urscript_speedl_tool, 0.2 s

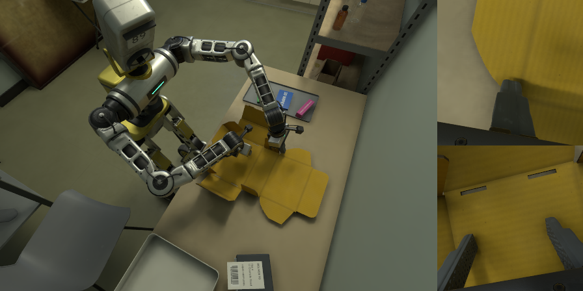R 59 891 505, 20 91 36, 87 0 -49, 79. L 242 871 484, 32 93 -17, -48 0 -88, 0. Base. Camera 908, -4 86 51, 100 5 0

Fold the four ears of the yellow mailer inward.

speedl(in_tool([0.000, 0.000, 0.000, 0.00, 0.00, 0.00]), a=5) # right
rq_move(72) # right
speedl(in_tool([-0.014, -0.003, -0.053, 0.00, -0.08, 0.00]), a=5) # left
rq_move(255) # left
set_base([0.000, 0.000, 0.00])
